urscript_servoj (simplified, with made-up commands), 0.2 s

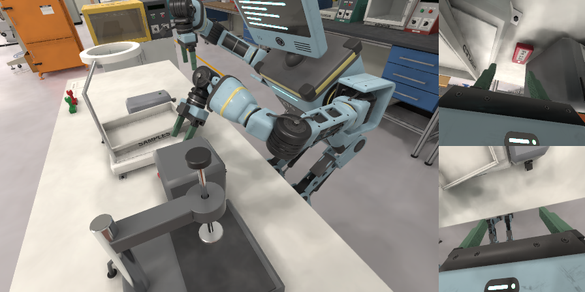R joints 162 42 -89 87 -63 115 -129, 497 -256 235, 0 0 -100, 0 -100 0, 110. L joints 130 16 -73 87 54 -101 75, 659 72 105, 61 13 -78, -21 98 0, 64. Torso joints 255. Camera 763 709 537, -28 -74 -61, -91 41 -7
right: servoj([2.8281, 0.7305, -1.5508, 1.5132, -1.0975, 2.0154, -2.2442])
right: rq_move(0)
left: servoj([2.2713, 0.2733, -1.2783, 1.5214, 0.9392, -1.7599, 1.3004])
left: rq_move(106)
set_torso([0.255])

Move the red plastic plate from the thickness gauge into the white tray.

right: servoj([2.8257, 0.7314, -1.5520, 1.5146, -1.0987, 2.0136, -2.2445])
left: servoj([2.2164, 0.3179, -1.3070, 1.5716, 0.9005, -1.7464, 1.3556])
